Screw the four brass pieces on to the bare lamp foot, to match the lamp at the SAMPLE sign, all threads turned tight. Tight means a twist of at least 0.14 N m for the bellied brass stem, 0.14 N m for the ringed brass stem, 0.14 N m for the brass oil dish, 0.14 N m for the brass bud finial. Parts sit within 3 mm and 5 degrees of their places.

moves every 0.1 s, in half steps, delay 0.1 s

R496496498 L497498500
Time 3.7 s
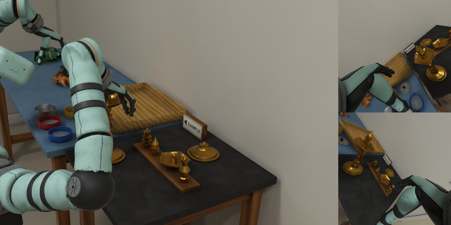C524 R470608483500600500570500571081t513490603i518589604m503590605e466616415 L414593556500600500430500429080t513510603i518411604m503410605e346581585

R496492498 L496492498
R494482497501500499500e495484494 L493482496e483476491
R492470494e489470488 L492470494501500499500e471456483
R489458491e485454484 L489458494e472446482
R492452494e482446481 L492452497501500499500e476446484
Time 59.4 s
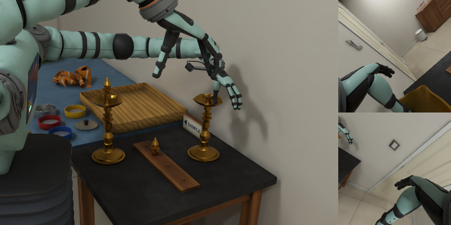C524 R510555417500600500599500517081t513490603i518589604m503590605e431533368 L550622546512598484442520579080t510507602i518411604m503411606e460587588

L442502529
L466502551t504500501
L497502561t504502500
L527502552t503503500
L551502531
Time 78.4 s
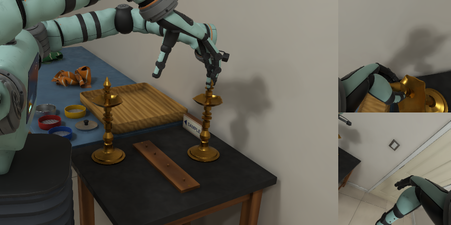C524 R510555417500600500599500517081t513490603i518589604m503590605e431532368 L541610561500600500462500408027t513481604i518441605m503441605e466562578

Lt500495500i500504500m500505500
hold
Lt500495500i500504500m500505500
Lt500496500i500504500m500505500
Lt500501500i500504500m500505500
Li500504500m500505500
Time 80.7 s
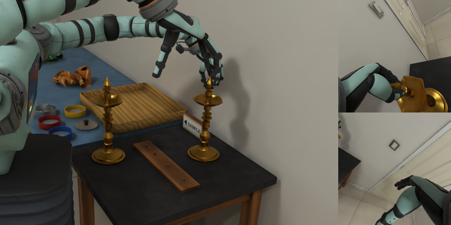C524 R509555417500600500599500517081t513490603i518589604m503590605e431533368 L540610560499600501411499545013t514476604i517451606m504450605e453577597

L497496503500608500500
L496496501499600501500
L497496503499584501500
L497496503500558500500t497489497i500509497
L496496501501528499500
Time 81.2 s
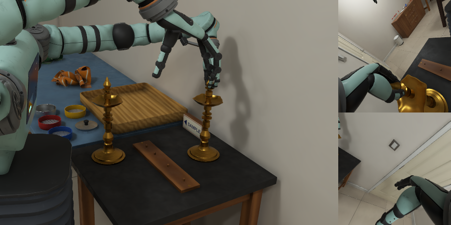C524 R510555417500600500599500517081t513490603i518589604m503590605e431533368 L540610561500600499480501598013t515476604i517451606m504450605e467577578

L496496501
hold
hold
L496496501500498500500t499495499i500504499m500502499
L496496501500490500500t501500500i500501500m500501500
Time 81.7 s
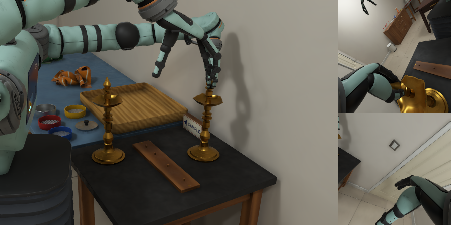C524 R509555417500600500599500517081t513490603i518589604m503590605e431533368 L540610561500600500486500599013t514476604i518451606m504450605e468576577

L499496501500466500500t500501500i500499500m500499500
L499496501500440500500t500501500i500498500m500498500
L497496503500416500500t500501500i500498500m500497500
L497496503500400500500t500502500i500498500m500497500e442492570
L497496500499394499500t499505500i499490499m500493500
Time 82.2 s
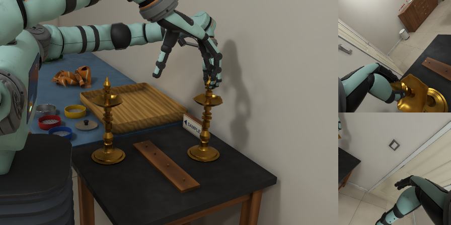C524 R510555417500600500599500517081t513490603i518589604m503590605e431533368 L540610561499600501438499579018t514479605i518448606m504447605e456578594

L497496500499392499500t499503500
L499496499499394499500t499500500
L500496500500394497500t499499500i500499500
L500496500500392497500
L500496500500392500500i500502500
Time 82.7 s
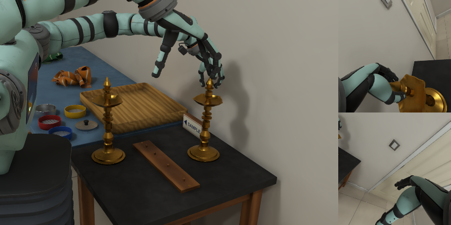C524 R509555417500600500599500517081t513490603i518589604m503590605e431532368 L540610561499600500401499488028t513481605i518439605m504441605e454568596

L499496501500392500500
L499496501503396500500
L499494501503410500500
L497494503503428500500
L496494501503458500500
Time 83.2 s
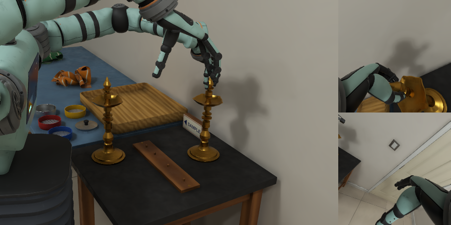C524 R510555417500600500599500517081t513490603i518589604m503590605e431533368 L540610561500600499450499413027t513481605i518441605m504441605e465562580

L496494501503486500500
hold
hold
hold
hold
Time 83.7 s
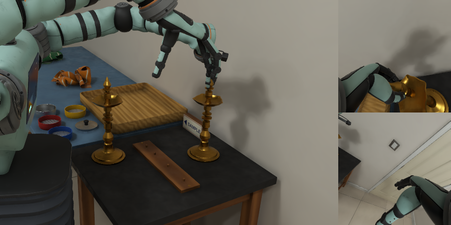C524 R509555417500600500599500517081t513490603i518589604m503590605e431533368 L540610561500600500461500408027t513481605i518441605m504441605e466561578

Lt500494500i500505500m500505500
hold
Lt500494500i500505500m500505500
Lt500500499i500505500m500505500
Lt500501500i500505500m500505500
L499498501i500501500m500506500
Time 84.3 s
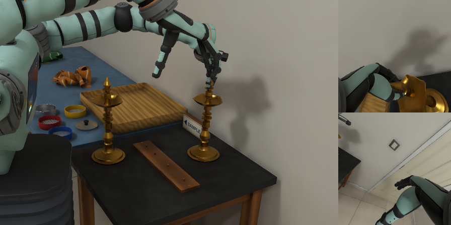C524 R509555417500600500599500517081t513490603i518589604m503590605e431533368 L540610561500600500461500408017t513477605i518447606m504448606e466561578

Lt500496499i500502499m500501499
Lt501491498i500504499
Lt501490498i500505499m500500499
Lm500502499
L497496500500516500500i500506498m500503499
L499498501500544500500t500492498
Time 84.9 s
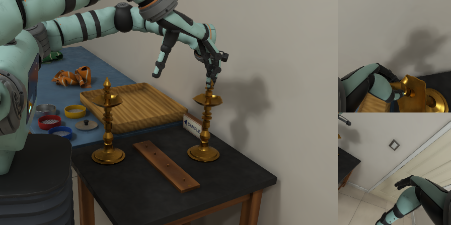C524 R510555417500600500599500517081t513490603i518589604m503590605e431533368 L540610561500600500457500410014t513476604i518449606m504448605e466561579

L499498501499572501500m500504499
L497498500499594501500t500491498
L497498500499604499500t500490497i499506498e454530565
L497498500499608499500t500489497
L496498498497608500500
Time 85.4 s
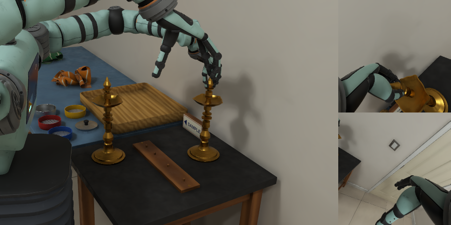C524 R509555417500600500599500517081t513490603i518589604m503590605e431532368 L540610561499600501406500465013t514475604i518449605m503449605e455568595

L497498500497608500500i499507498
L497498500497608500500
L497498500497608500500
L497498500497608500500
L497498500497608500500
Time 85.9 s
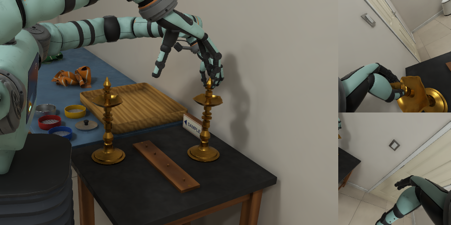C524 R509555417500600500599500517081t513490603i518589604m503590605e431532368 L540610561499600501422499562013t514475604i517449605m503449605e455578595

L497498500500600500500
L499498499500586500500t497490497
L499498499500560500500
L496498498500526500500
L496498498501506501500
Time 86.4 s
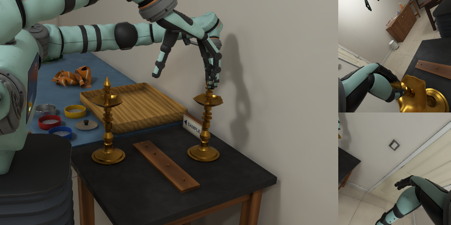C524 R510555417500600500599500517081t513490603i518589604m503590605e431532368 L540610561501600499485501599013t515475604i517449606m503450605e468576577

hold
hold
L496498498500498500500t498495499i500504499m500501500
L499498499500492500500t501500500i500501500m500501500
L499498499501468501500t500501500i500499500m500499500
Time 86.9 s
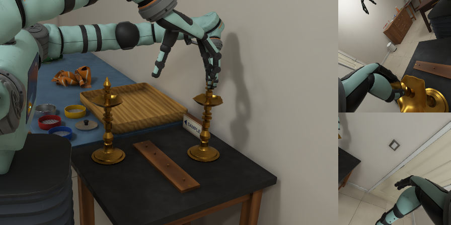C524 R509555417500600500599500517081t513490603i518589604m503590605e431532368 L540610561501600500485500599014t515476605i518449606m503450605e467576578

L497498500500440503500t500501500i500498500m500498500
L496498501499416501500t499501500i500497500m500497500
L497496500499400499500t500502500i500497500m500496500
L496496498499394499500t499505500i500493500m500493500
L497498497499394499500t499503500i500495500
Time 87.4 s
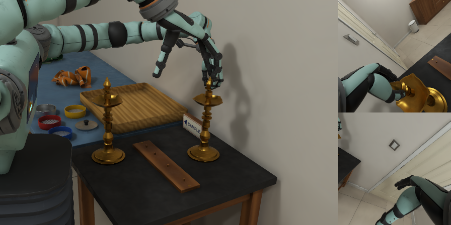C524 R509555417500600500599500517081t513490603i518589604m503590605e431533368 L540610561499600501424499565021t515479605i518445606m503446605e454577597

L499498499499394499500t498501500
L500496500499394499500
L500496500500392500500
L500496500500392500500
L499496501501392499500
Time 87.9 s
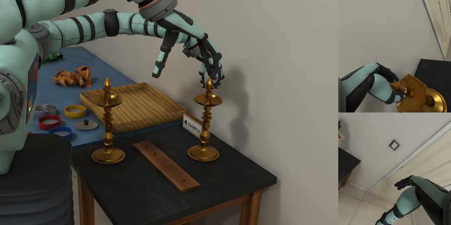C524 R509555417500600500599500517081t513490603i518589604m503590605e431532368 L540610561499600499405499468028t513481605i518441606m503441605e456567593

L499496501503394500500
L499496501504408502500
L499494501504428502500
L496494501501458501500
hold
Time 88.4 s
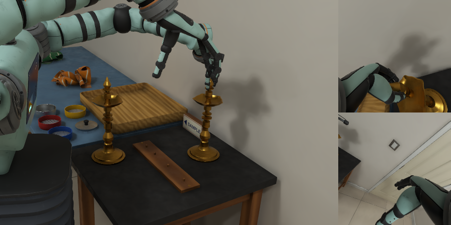C524 R510555417500600500599500517081t513490603i518589604m503590605e431532368 L541610561500600500459500409028t513481605i518441606m503441605e466562578

hold
hold
Lt500495500i500505500m500503500
Lt500492500i500507500m500505500
Li500507500m500505500
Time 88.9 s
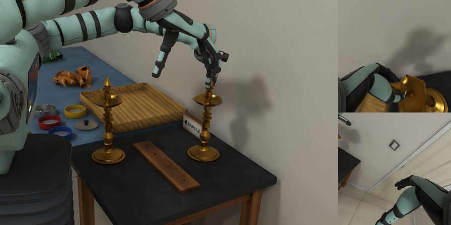C524 R509555417500600500599500517081t513490603i518589604m503590605e431532368 L540610561500600500461500408023t513479605i518443606m503442605e466561578

Lt500494500i500507500m500505500
Lt500499500i500507500m500505500
Lt500500499i500502499m500506500
Lt500495499i500505499m500501500
Lt501489498i500507498m500501499
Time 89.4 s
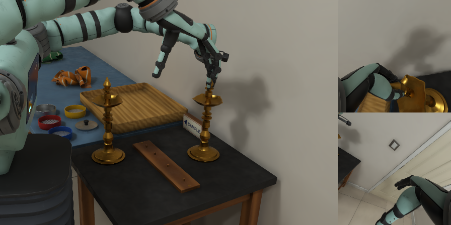C524 R510555417500600500599500517081t513490603i518589604m503590605e431532368 L540610561500600500461500408015t513476605i518450606m503448606e466561578

Lt501485496i499509497m500502498
Lt501484495i499510496m500504498
L499498501500504500500
L497498503500530500500t500490497i499509497m501503499
L496498501500560500500
L496498501497584500500t500489497
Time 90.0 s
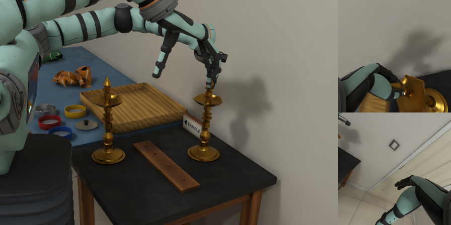C524 R510555417500600500599500517081t513490603i518589604m503590605e431533368 L540610561500600501441500419013t513475605i518450606m503448605e463563583

L497498503497600500500t500488497i499509497m500504499
L497498503499608499500t500487496i499510497
L496498501499608499500t500486496
L496498501499608501500
L497498503499608501500
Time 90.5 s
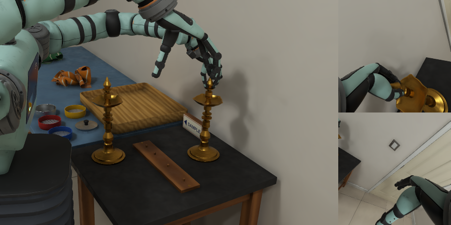C524 R509555417500600500599500517081t513490603i518589604m503590605e431533368 L540610560499600501400499495013t513475605i517450606m503448605e452572598

L497498503499608499500
L497498503499608499500
L498498504499608501500
L499498501499606501500
L499498501499594499500
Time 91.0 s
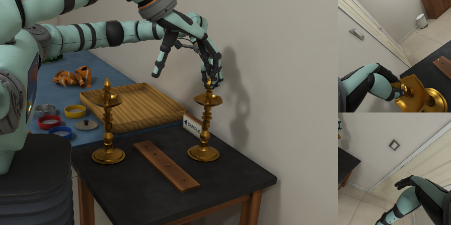C524 R509555417500600500599500517081t513490603i518589604m503590605e431532368 L540610561500600501444499583012t514475605i517450606m503448605e460579589

L499496501500574500500
L497498500501542501500
Lt497486496
hold
hold
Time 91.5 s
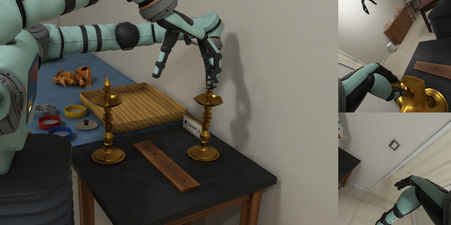C524 R509555417500600500599500517081t513490603i518589604m503590605e431532368 L540610561500600500486500599012t514475605i517450606m503449605e468576577

Lt497489497i500508497m500502499
L500498500500492500500t499496499i500503499m500501500
L500498500500468500500t500501500i500499500m500499500
L499498501500440500500t500501500i499498500
L497498503500416500500t500501500i499498500m500498500
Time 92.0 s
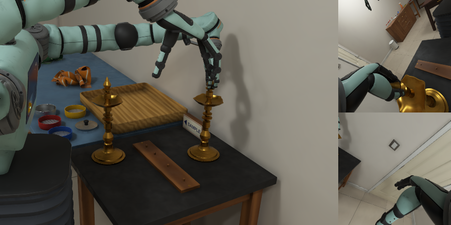C524 R510555417500600500599500517081t513490603i518589604m503590605e431532368 L540610561500600500469499595016t515477606i518449606m503448605e463579586

L497496500500400500500t500501500i500498500m500497500
L497496500499394499500t500504499i500494499m500494500
L497496500499394499500t499506499i500490499m500493500
L499496499499392499500t499503499i500492499m500496500
L499496499499392499500i500497500
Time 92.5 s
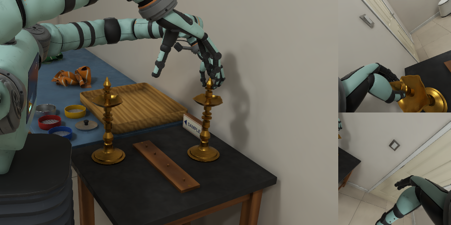C524 R509555417500600500599500517081t513490603i518589604m503590605e431532368 L540610561499600500404499529028t514481605i517441606m503441605e452573598

L500496500501394499500t499499500i500501500
L500496500501394499500
L499496501501392499500
L499496501503394500500
L499496501503408500500
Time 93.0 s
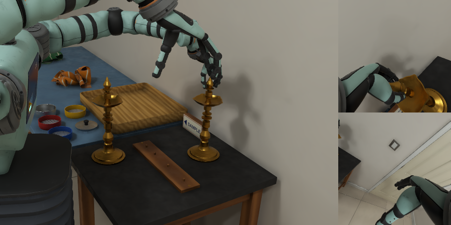C524 R510555417500600500599500517081t513490603i518589604m503590605e431532368 L540611561500600499426499433028t513481605i517440605m503441605e462565586

L496494501503428500500
L496494501501458501500
hold
hold
hold
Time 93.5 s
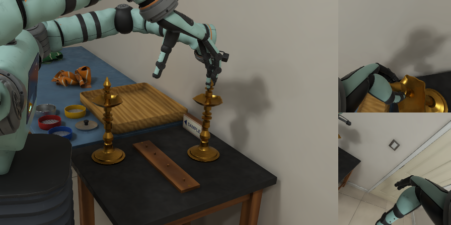C524 R510555417500600500599500517081t513490603i518589604m503590605e431532368 L540610561500600500462500408028t513481605i517440605m503441605e466562578

Lt500497500i500503500m500503500
Lt500494500i500506500m500505500
Lm500505500
Lt500495500i500506500m500505500
Lt500501500i500506500m500505500
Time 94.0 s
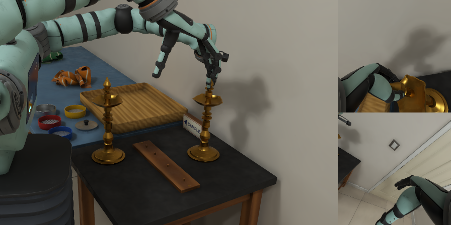C524 R510555417500600500599500517081t513490603i518589604m503590605e431532368 L540610561500600500461500408019t513477605i517446606m503445605e466562578

Li500506500m500505500
Li500501500m500506500
Lt500494499i500503499m500501499
Lt501488498i500505498
Lt501486497i500506498m501501499
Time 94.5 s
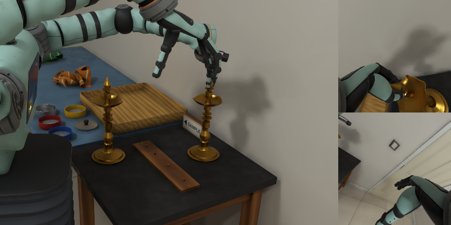C524 R510555417500600500599500517081t513490603i518589604m503590605e431533368 L540610561500600500461500408015t513477605i518450606m503449605e466562578

L497498500500504500500t501491498i500505498m501502499
L496498501500530500500m500503499
L496498501499560499500i499506498
L497498500497584500500t500491498
L497498500499600501500t499490497i499507498m501504499
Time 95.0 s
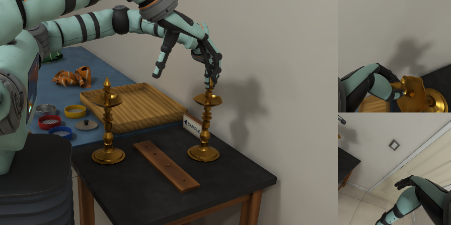C524 R510555417500600500599500517081t513490603i518589604m503590605e431533368 L540610561499600500428500431014t514475605i518449606m503449605e461566587

L497498500499606499500t499489496i500508497e454530559
L497498500499608499500
L494500500499610499500t499489497
L496498501497610500500
L497498500499608501500
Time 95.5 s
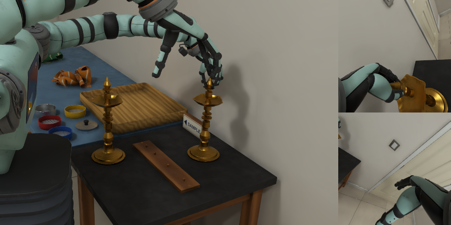C524 R509555417500600500599500517081t513490603i518589604m503590605e431532368 L540610561499600501404499526013t513475604i518450605m504449605e452574598

L497498500497608500500
L496498501497608500500
L496498501499606499500
L497498500500592500500
L497498500500574500500
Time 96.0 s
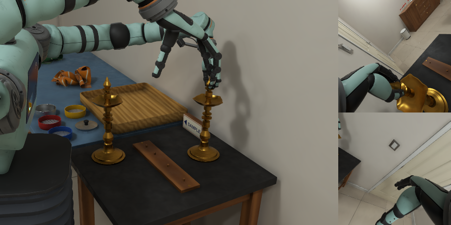C524 R509555417500600500599500517081t513490603i518589604m503590605e431532368 L540610561500600500468500595013t514475605i518450605m504449605e463579585

L497498500500542500500
L496498498501514501500
hold
hold
L497498500500498500500t499491498i499505499m500503499
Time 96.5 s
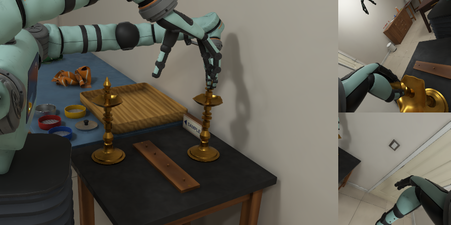C524 R509555417500600500599500517081t513490603i518589604m503590605e431532368 L540610561500600500486500599013t514475605i518450605m504449605e468576577

L497498500500492500500t500497500i500502500m500501500
L497498500500468500500t500501500i500499500m500499500
L497498500500440500500t500501500m500498500
L499498501500416500500t500501500i500498500m500498500
L499496501500400500500t500501500i500497500m500497500
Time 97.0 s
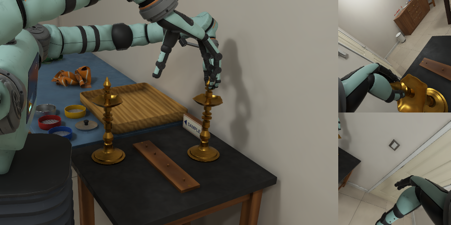C524 R510555417500600500599500517081t513490603i518589604m503590605e431532368 L540611561499600501446499584018t513478605i518448605m504447605e459579591

L497496500499394499500t500505499i500493500m500493500e452474554
L497496500499394499500t500503499
L497496500499394499500
L499498499499392499500
L500498500500392500500
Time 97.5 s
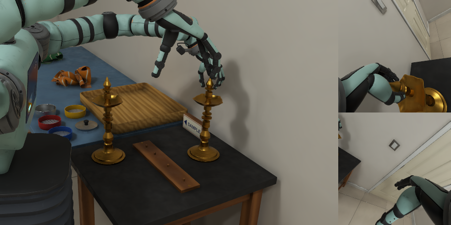C524 R509555417500600500599500517081t513490603i518589604m503590605e431532368 L540611561499600500400499498027t513481604i518441605m504441605e452570598

L501496501501394499500
L499494501501392499500
L499494501503394500500
L499494501503408500500
L497494500503428500500
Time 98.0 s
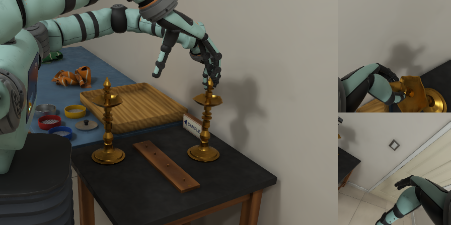C524 R510555417500600500599500517081t513490603i518589604m503590605e431532368 L540611561500600499445499416028t513481604i518441605m504441605e463563583

L496496501503460500500
L497496503501486501500
hold
L496496501
Lt499498500i499503500m500503500
